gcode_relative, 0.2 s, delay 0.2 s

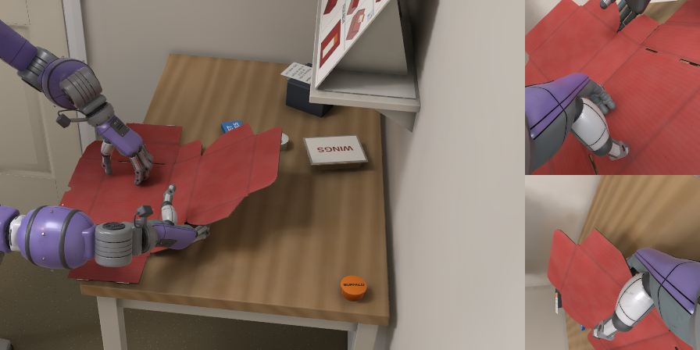R 681 -106 863, 9 100 3, 78 -5 -62, 80, tips 15 0 124, 21 94 125, 4 94 125, -12 95 122. L 503 44 800, -4 1 -100, -96 26 4, 60, tips 15 -9 124, 21 -84 125, 4 -84 125, -12 -85 122. Base. Camera 897 -1270 1892, -5 78 -63, 99 9 4

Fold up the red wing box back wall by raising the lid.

T1 G91 G1 X-10.9 Y-1.1 Z9.0 A-3.4 B-5.8 C3.5 S62.8
T1 M100 (thumb) 0.0 10.4 0.0
T1 M100 (index) -0.9 0.9 -0.3
T1 M100 (middle) 0.0 -10.4 0.0
T1 M100 (ring) 0.0 -10.5 0.0
T2 G91 G1 X0.0 Y0.0 Z0.0 A0.0 B0.0 C0.0 S62.8
